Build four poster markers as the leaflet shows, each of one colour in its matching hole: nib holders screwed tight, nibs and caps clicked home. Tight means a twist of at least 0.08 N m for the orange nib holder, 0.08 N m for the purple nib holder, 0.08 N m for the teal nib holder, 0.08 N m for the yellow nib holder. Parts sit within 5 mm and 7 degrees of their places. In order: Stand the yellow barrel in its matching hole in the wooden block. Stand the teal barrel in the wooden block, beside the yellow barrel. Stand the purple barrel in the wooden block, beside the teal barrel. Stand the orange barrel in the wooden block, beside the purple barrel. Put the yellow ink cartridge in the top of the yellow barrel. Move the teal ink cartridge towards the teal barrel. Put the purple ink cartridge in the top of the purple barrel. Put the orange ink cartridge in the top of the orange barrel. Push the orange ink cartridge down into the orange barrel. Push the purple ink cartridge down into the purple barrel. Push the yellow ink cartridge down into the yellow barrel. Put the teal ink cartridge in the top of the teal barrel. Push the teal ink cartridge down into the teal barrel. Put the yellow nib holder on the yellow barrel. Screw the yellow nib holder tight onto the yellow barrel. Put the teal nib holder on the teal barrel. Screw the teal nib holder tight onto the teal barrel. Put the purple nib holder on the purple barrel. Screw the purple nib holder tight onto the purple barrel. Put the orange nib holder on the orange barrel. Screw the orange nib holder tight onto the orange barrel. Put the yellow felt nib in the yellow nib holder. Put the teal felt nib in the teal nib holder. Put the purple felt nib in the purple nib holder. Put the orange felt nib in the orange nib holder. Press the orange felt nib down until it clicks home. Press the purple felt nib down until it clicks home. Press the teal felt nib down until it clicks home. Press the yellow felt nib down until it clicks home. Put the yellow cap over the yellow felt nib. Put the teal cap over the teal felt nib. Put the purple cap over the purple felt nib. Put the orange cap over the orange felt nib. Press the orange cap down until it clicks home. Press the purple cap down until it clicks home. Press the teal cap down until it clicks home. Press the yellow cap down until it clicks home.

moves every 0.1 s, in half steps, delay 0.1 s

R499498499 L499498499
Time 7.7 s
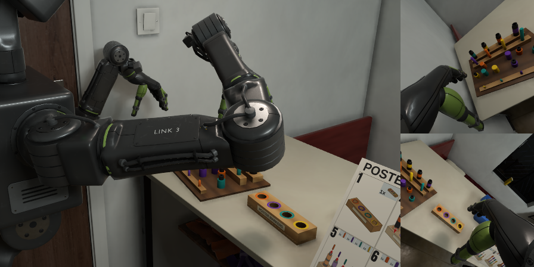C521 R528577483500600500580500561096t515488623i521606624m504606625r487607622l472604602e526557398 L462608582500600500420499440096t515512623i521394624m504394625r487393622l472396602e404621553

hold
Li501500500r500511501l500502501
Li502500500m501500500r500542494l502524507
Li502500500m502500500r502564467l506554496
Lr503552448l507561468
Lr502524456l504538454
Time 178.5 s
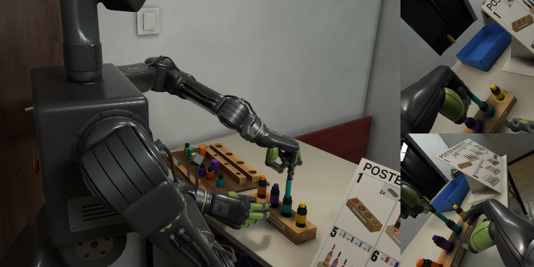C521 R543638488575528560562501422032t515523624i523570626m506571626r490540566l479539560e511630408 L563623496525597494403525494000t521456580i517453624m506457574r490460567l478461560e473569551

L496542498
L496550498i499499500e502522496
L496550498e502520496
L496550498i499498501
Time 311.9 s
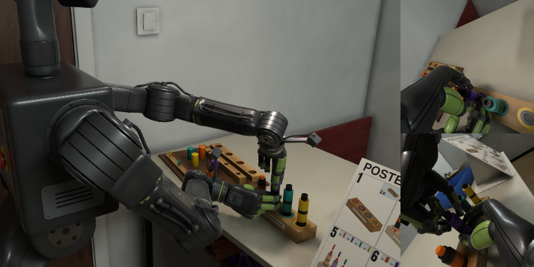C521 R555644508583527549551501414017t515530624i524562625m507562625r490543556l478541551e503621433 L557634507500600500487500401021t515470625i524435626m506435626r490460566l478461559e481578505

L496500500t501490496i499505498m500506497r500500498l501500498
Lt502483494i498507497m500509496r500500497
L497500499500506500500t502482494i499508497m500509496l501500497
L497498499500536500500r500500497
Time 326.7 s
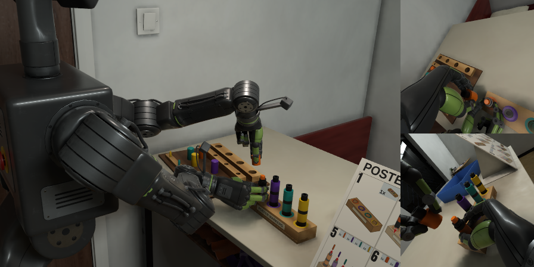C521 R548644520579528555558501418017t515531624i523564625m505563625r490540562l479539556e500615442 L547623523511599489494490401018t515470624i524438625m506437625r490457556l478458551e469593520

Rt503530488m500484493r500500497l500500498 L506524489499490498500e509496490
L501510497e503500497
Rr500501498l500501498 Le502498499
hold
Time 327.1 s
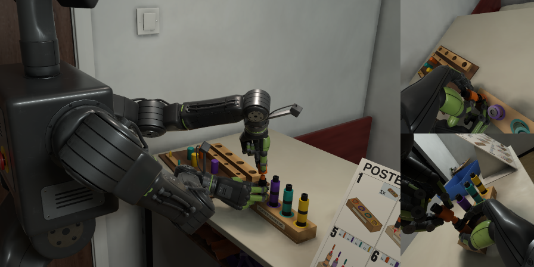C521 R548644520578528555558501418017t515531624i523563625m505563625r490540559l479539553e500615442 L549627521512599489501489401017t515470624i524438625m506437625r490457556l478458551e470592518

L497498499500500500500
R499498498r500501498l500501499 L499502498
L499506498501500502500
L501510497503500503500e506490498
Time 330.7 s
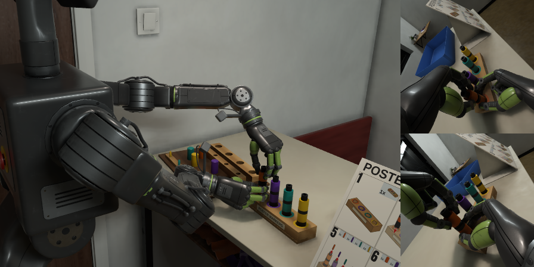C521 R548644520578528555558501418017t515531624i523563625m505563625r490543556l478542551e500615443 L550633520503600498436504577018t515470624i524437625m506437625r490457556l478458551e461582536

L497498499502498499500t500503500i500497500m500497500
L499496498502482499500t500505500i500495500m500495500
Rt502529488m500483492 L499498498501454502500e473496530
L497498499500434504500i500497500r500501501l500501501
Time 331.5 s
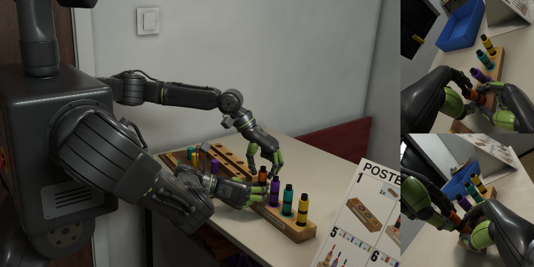C521 R548644520578528555558500418017t514531624i523563625m505563625r490543556l478542551e500615442 L549633521500600499401500517030t515476624i524431625m506430625r490459560l478460555e452580544

L500498496499416503500i500499500
L501496497501412502500r500501504l500501504
L500496496500404500500r500500502l500500502
L502498495500396500500l500500501
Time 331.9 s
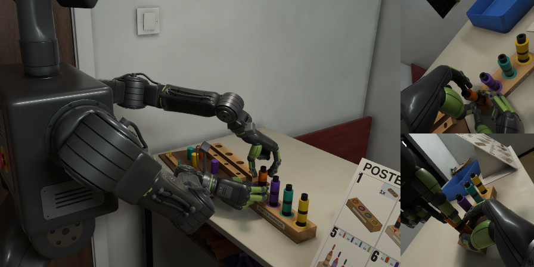C521 R548644520578528555558501418017t514531624i523563625m505563625r490543556l478542551e500615442 L549633520499600499411499454031t515476624i524430625m506430625r490460565l478461559e457582540

L502498495503392501500
L501498497503390501500t500496500i500504500m500504500
L501498497501394502500e568496408
L498500496499398503500i500504500m500504500e569474403
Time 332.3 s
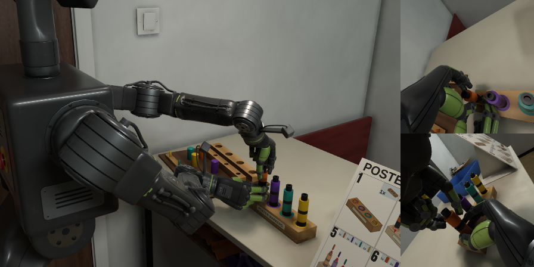C521 R548644520578528555558501418017t514531624i523563625m505563625r490543556l478542551e500615443 L550633520500600499470499405025t515473624i524433625m506433625r490459566l478461560e470583524

L498498496501428502500t500497500i500504500m500504500
L497496497503470501500t500497500i500504500m500504500e523482465
Lt500497500i500504500m500499500
Lt500501500m500499500
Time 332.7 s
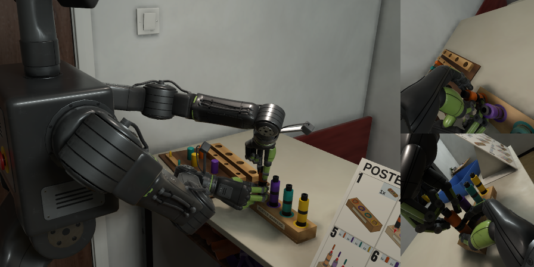C521 R548644520578528556558501418017t515531624i523563625m505563625r490543556l478542551e500615442 L550633520500600500502500400021t515472624i524437625m506435626r490459566l479461560e477578515

Lt501495499m500503499
Lt501489497i499504498m500507498r500500497l500500497
Lt501490497m500506498l501500497
Lt501489497i499505498r500500497
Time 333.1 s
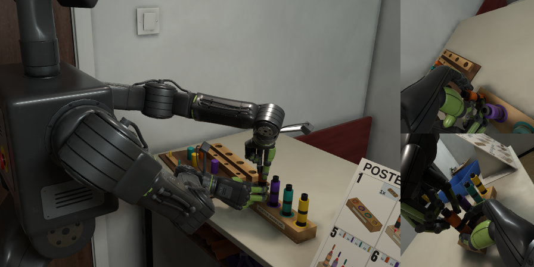C521 R548644520578528555558501418017t514531624i523563625m505563625r490543556l478542551e500615442 L550633520499600500502500400019t515470624i524437625m507436625r490459564l479461557e477578515

L497500499m499506498r500500497l501499498
Ll501500498
Lr500500497l500500498
Lr500500497l500500498
L499498498500512500500
L499500498500550500500r500499497l500499498
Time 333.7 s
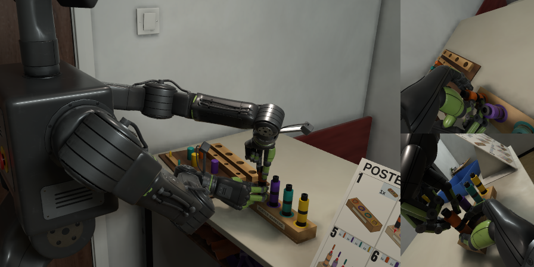C521 R548644520578528556558501418017t514531624i523563625m505563625r490543556l478542551e500615442 L550633520499600500498500400018t515470624i524438625m506436625r490460559l479460554e476579516

L497500499498588501500
L496500500498606501500t499489497l500499498e435498595
L496500500499612498500t499488497i499506499m500507498r499499499
L495500498499612498500t499486496i499506498m500507497l500499499
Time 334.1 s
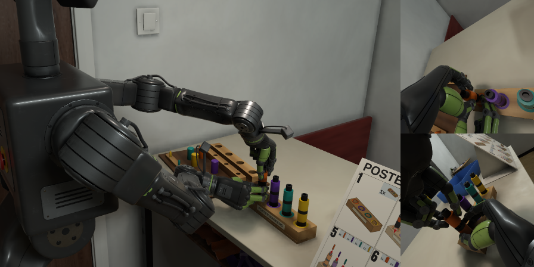C521 R548644520578528555558501418017t514531624i523563625m505563625r490543556l478542551e500615442 L550633520499600500433499426018t516470624i524438625m506436625r490459557l478459552e464579534

L497500497498608501500t500485495i499507498m500508497r500499499e440492559
L497500499498598501500r500499499
L499500498499588498500i499506498e472486526
L500500500499582498500
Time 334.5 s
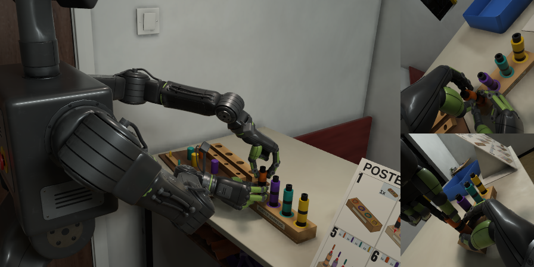C521 R548644520579528555558500418017t514531624i523563625m505563625r490543556l478542551e500615442 L549633520499600499400498490017t516469624i524438625m506436625r490457556l478458551e454577544

L500500500499578498500
L500500500497574499500
Ri498485494 L498500501500574500500
L498500501500578500500t499486496
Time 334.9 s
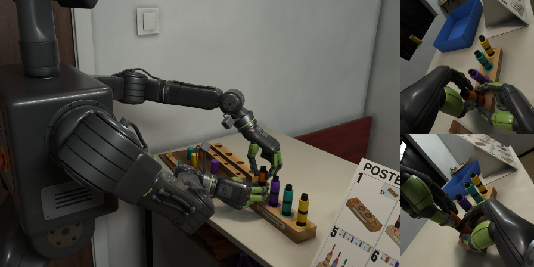C521 R548644520578528555558500418017t514531624i523563625m505563625r490543556l478542551e500615442 L549633520499600499411499545017t516469623i524438625m506436625r490457556l478458551e455579543

L500500500500580500500t499487496
L499498498500562500500t499494499i499503500m500504499
L498498496500532500500t500501500i500499500m500499500
L499498498502506499500t500502500i500498500m500498500
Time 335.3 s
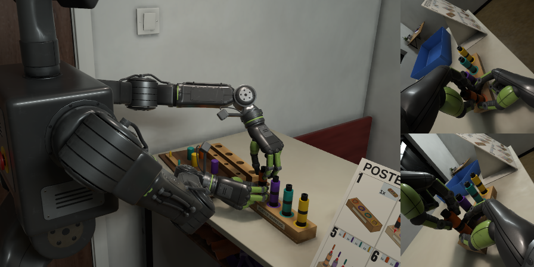C521 R548644520578528555558501418017t514530624i523562625m505563625r490543556l478542551e500615443 L549633520499600499437500578019t515471624i524438625m506436625r490457556l478458551e463580535

L499498498502490499500t500504500i500496500m500495500
L497498499500466500500i500496500
L498498501500440500500e459492543
L500498500500424500500i500497500r500501502l500501502
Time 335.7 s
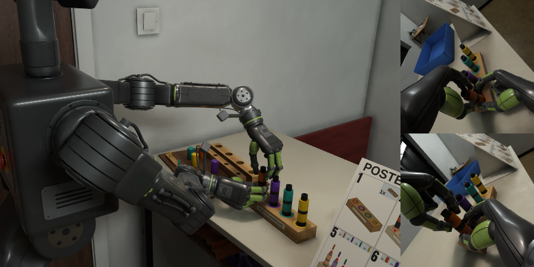C521 R548644520578528555558501418017t514530624i523562625m505563625r490543556l478542551e500615442 L549634521499600499421500561027t515474624i524433625m506431625r490457556l478458551e458580540

L498496496500424500500t500501500r500501504l501502503
L500496494500426500500t500502500i500498500r500503505l501502506e481490516
L500496494500428500500m501499500r500501506
L500498496500424500500r500500504l500500503
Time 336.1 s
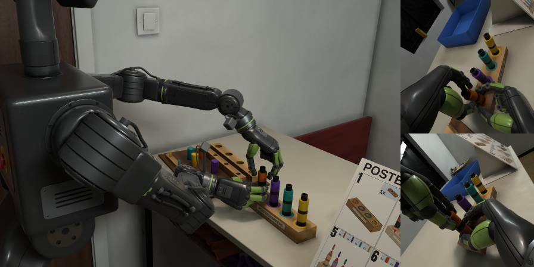C521 R548644520578528555558501418017t514530624i523562625m505563625r490543556l478542551e500615442 L549634520499600499401499510030t515476624i524431625m506431625r490460562l479460556e453577545

L500496496500422500500r500499503l500500502
L500498496500416500500r500500502l500500502
L500498496500406500500r500500502e543500463
L502498495500400500500
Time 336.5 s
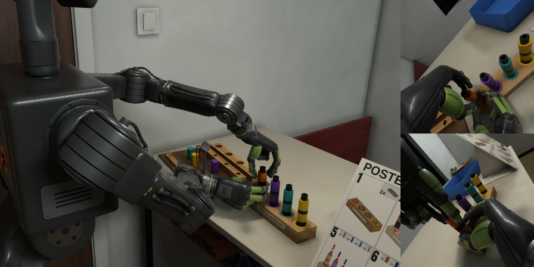C521 R548644520578528555558501418017t514530624i523562625m505563625r490543556l478542551e500615442 L549634520499600499413499450031t515476624i524431625m507430625r490459565l478460559e458576540

L503496497503398501500r500500501
L500498496501396502500
L500498496501398502500t500499500i500501500m500502500e565500411
L499498498501408502500t500496500i500504500m500505500
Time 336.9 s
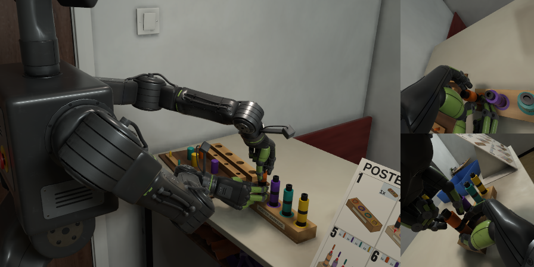C521 R548644520578528555558501418017t514530624i523562625m505563625r490543556l478542551e500615443 L550633520500600499471499404030t515476624i524431625m507430625r490460566l478460559e471577525

L499498498501418502500
L498500496501428502500i500504500m500505500
L497500497500454500500t500497500i500504500m500505500
L497498497i500504501m499500500
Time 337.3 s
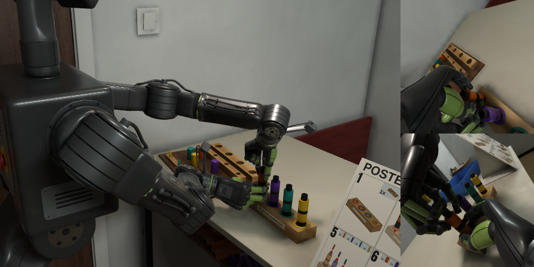C521 R548644520579528555557501418017t515530624i523562625m505562625r490543556l478542551e500615442 L550633520499600500521500402022t515472624i524436625m507435626r490460566l478460559e480577508

Lt500497500i500504500m500500499
Lt500502500
Lt500496499m500506498
Lt501490498i499505498m499509498r500500497l500500498
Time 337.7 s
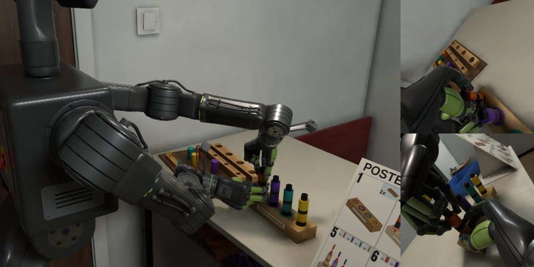C521 R548644520579528555558501418017t515530624i523562625m505562625r490543556l478542551e500615442 L550633520500600500522500402021t515472624i524438626m507435625r490460566l478460559e480577507

L499498498500514500500t500493499i499503499m500506499l501500497
L499498498500542500500t500492498i499504498r500500497
L497500499500566500500t500491498i499505499m500506498r500500497l501499498
L496500500500580500500t500490497i499505498r500500497l500500498e454500588
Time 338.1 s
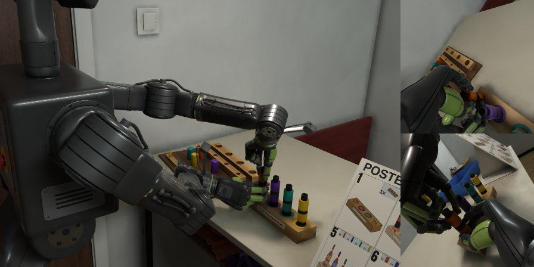C521 R548644520578528556558501418017t515530624i523562625m505562625r490543556l478542551e500615442 L550633520499600500494500400018t516470624i524439625m507436626r490460562l479460556e476578517

L495500498500594500500t500490497m499507497l500500498
L497500497497604499500t500488496i499506498m500508497r500500497l500500498e437490590
L497500497497606499500t500486496l500499498
L497500497500606500500t500485496i499507498m500509497r500499497l500499498
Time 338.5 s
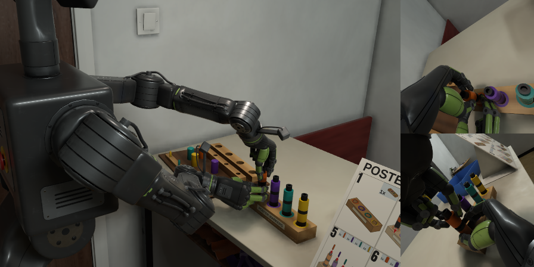C521 R548644520578528556558501418017t514530624i523562625m505562625r490543556l478542551e500615442 L549634520499600500428499430017t516470624i524439625m506437625r490460559l479460553e463576536

L497500499500604500500l500499498
L497500499497598499500l500499498e459488538
L499498498497586499500r499499499
L500498500497574499500
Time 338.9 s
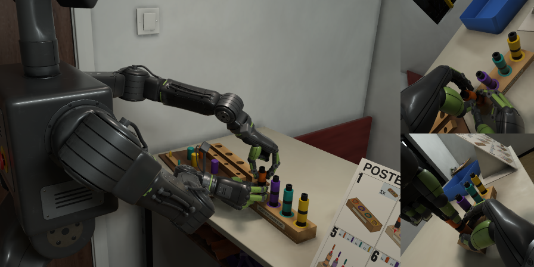C521 R548644520578528555558500418017t514530624i523562625m505563625r490543556l478542551e500615442 L549634520499600500400499495017t516470624i524440625m506437625r490459557l478458551e454575544

L500500500497570499500
L500498500500572500500t500485495i499506498r500498499
L500498500502574499500
L500498500500572500500
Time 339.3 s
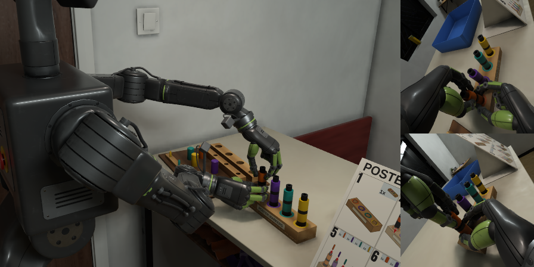C521 R548644520578528555558501418017t514530624i523562625m505562625r490543556l478542551e500615443 L549634520499600499411499546017t516470624i524440625m506437625r490457556l478458551e455578543

L500498500500572500500
L500498500500572500500
L499498498499560498500t499492498i499503499m500505498
L498498496501536497500t500499500i500501500m500501500
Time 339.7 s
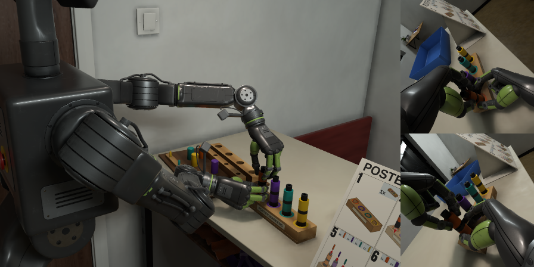C521 R548644520578528555558501418017t514530624i523562625m505562625r490543556l478542551e500615443 L549634520499600499443500582017t516470624i524439625m506436625r490457556l478458551e466579532

L497498497502510499500t500502500i500498500m500498500
L497496499502492499500t500504500i500496500m500496500
L498498501502472499500t499505500i500493500m500494500r500501502l500501501
L498498501501446502500t499505500i499492500m500495500r500502504l500502504e453500549
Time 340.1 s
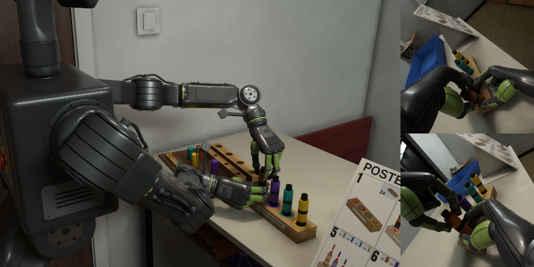C521 R548644520578528555558501418017t514530624i523562625m505562625r490543556l478542551e500615442 L549633521499600500440500580025t516474624i524435625m506432626r490457556l478458551e464580534

L498498501500426500500t499502500i499495500r500504505l501503504
L499496498499424498500r500502506l501501505
L500496494499426498500m500500499r500500504
L500498494500428500500r500499503l500500503
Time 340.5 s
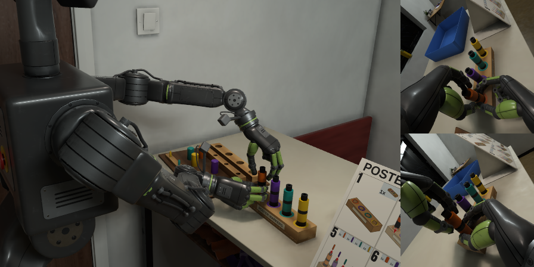C521 R547644520578528555558500418017t514530624i523562625m505562625r490543556l478542551e500615442 L549634521499600500407500538031t515476624i523430625m506430625r490460563l479461557e454577544

L500498494500428500500m500501500r500500502e494496507
L498498496498424501500r500500502l500500502
L498498496498418501500r500500502
L500496496500410500500
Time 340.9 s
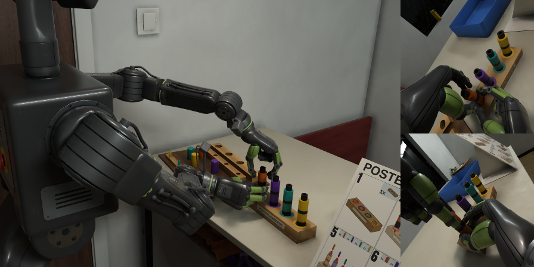C521 R548644520578528555558501418017t514530624i523562625m505562625r490543556l478542551e500615442 L549634520499600499401499483031t515476624i523430625m506430625r490459565l478461559e454576544

L502498495503402501500
L502498495503396501500
L502498495500394500500
L501498497500394500500
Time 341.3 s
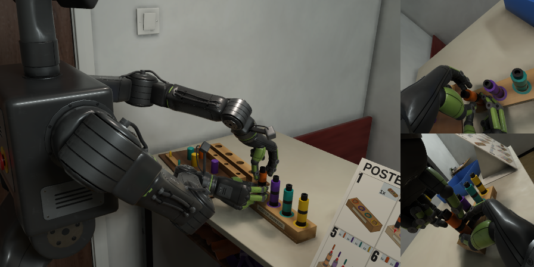C521 R548644520578528555558501418017t514530624i523562625m505562625r490543556l478542551e500615442 L550634520500600499439499421031t515476624i523430625m506430625r490459566l478461559e465578534

L499498498501394502500t500496500i500504500m500505500e568502406
L498498496501406502500
L498498496501420502500i500504500m500505500
L497500497501432502500t500497500i500504500m500505500
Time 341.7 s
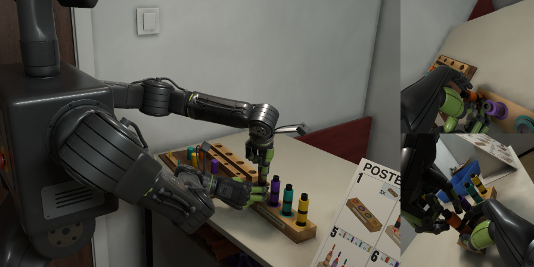C521 R548644520578528555558501418017t514530624i523562625m505562625r490543556l478542551e500615442 L550633520500600500504500400023t515473624i523434625m506435626r490459566l478461559e477578515

L497500497501460502500t500497500i500504500m500500499
Lt500497500i500504500m500500499
L497498499500498500500t500502500i500504500
Lt500498500i500501500m500503500
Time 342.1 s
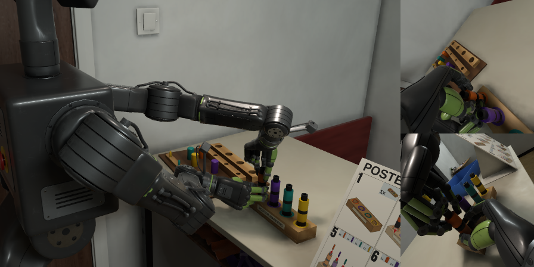C521 R548644520578528556558501418017t514530624i523562625m505562625r490543556l478542551e500615442 L550633520500600500522500402021t515472624i524437625m506434625r490459566l478461559e480578507

Lt501491498i499503499m500506499r500500498l501500499
L499498498500508500500r500500497l501500497
L499498498500534500500t501490497i499505498m499506497
L497500499500560500500t501490497r500500497e465502579
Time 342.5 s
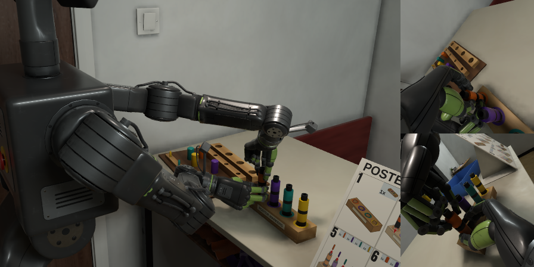C521 R548644520578528556558501418017t515530624i523562625m505562625r490543556l478542551e500615442 L550633520499600500511500401018t516470624i523438625m506435625r490459563l479461557e478578511

L496500500500576500500t500489497i500506498m500507497r500500497l501500498
L495498498498590501500t499488497l501499498
L497498497498600501500t499487496i499506498m500508497r500500497l500499498
L497500499499602498500t499485495i499507498l500500498
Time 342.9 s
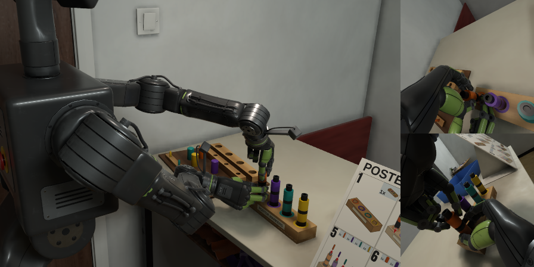C521 R548644520578528555558501418017t515530624i523562625m505562625r490543556l478542551e500615442 L550634520499600500449499414017t516470624i524439625m506436625r490459560l479460554e467578530

L497500499499602498500t499484495m500509497r500499497l500500498e441496567
L497498499498604501500m500509497l500499498
L499498498498600501500r500499498l500499498e454490542
L499498498497588499500e468488528
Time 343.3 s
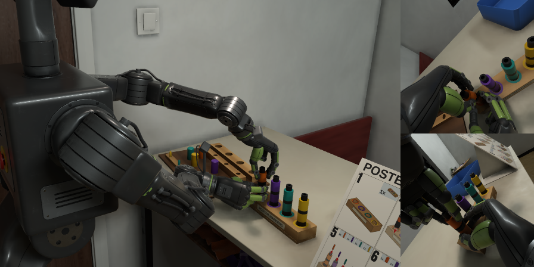C521 R548644520578528555558500418017t514530624i523562625m505562625r490543556l478542551e500615443 L549634520498600500404498473017t516469624i524439625m506436625r490459557l479459552e456577543

L499498498499578498500r499499499l500499499
Rt503530488i497485494 L500498500499572498500
L500498500497572499500
L500498500500572500500
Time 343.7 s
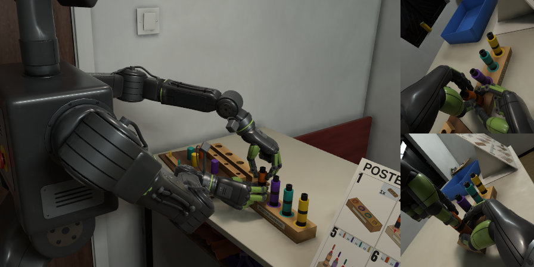C521 R548644520578528555558500418017t514530624i522562624m505562625r490543556l478542551e499615443 L549634520499600499404499528017t516469624i524439625m506436625r490458557l478458551e453577544

L500498500500574500500
L500498500500578500500
L500498500500576500500t499489497i499505499m500507498r500499499
L498498496499550498500t500496499i500502499m500503499r500499500
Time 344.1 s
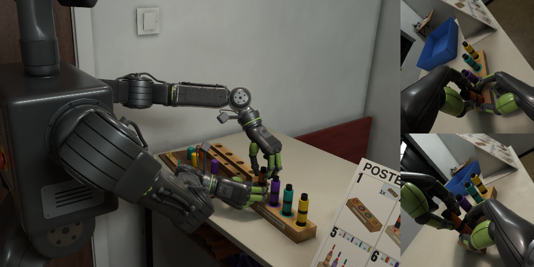C521 R548644520578528555558500418017t514530624i522562624m505562625r490543556l478542551e500615443 L549634520498600499433500574017t516469624i524439625m506436625r490458556l478458551e462580536

L498498496501520497500t500501500i500499500m500499500r500501500
L497498499502498499500t500503500i500497500m500497500r500501500
L497496499501482502500t499505500i500495500m500495500
L498498501501456502500e469496534
